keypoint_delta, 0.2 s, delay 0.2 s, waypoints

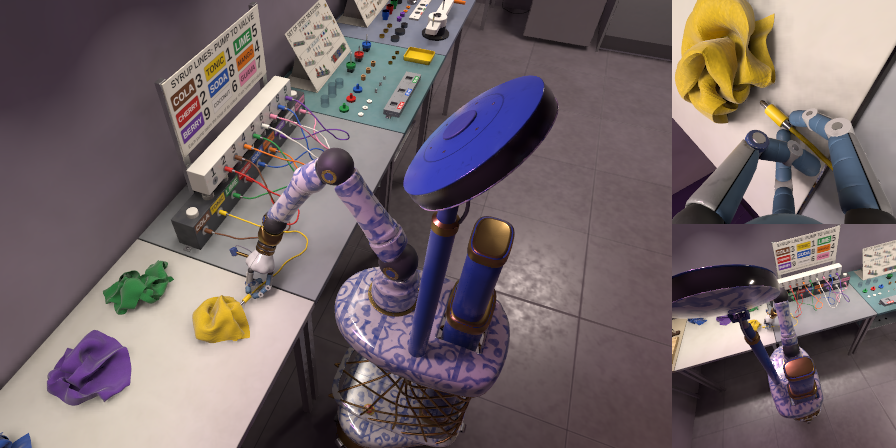R -288 1301 890, -35 81 -47, 49 58 64, 24, tips 0 28 102, 14 8 146, -14 7 146. Base. Camera 2169, -1 74 67, 100 1 0

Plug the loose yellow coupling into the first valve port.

R500500500511514514490489486i488497496m513496496 B500501500
